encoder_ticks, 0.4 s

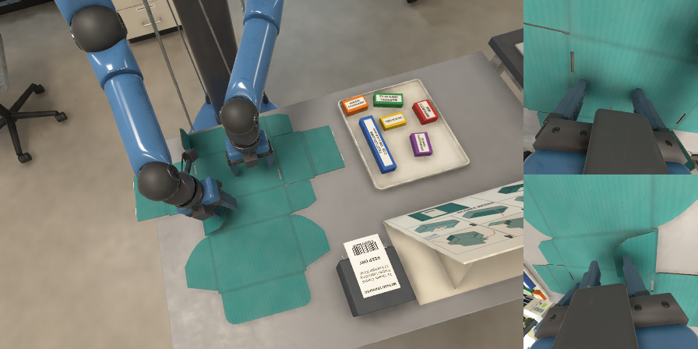R joints -11 26 52 22 -75 4, 560 -36 43, -1 37 -93, 4 -93 -37, 40. L joints -24 10 74 0 -83 27, 453 51 15, 0 0 -100, 5 -100 0, 80. Torso joints 798. Base. Camera 862 72 805, -43 0 -90, 19 98 -10
1918,2344,2639,2299,1189,2093,40,1778,2158,2886,2048,1101,2351,80,798,0,0,2048

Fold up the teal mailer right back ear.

1913,2369,2561,2308,1242,2076,40,1779,2164,2857,2050,1123,2349,80,798,0,0,2048
